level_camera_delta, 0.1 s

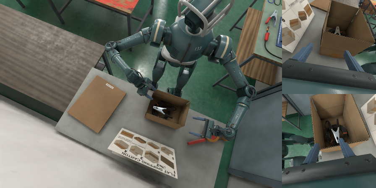R 107 936 311, 62 75 -24, -35 -1 -94, 58. L 376 985 109, -79 53 29, 34 -1 94, 92. Base. Camera 1162, 3 95 31, 100 -3 0

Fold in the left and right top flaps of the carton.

R473527523494500482500 L500500500 B500500500
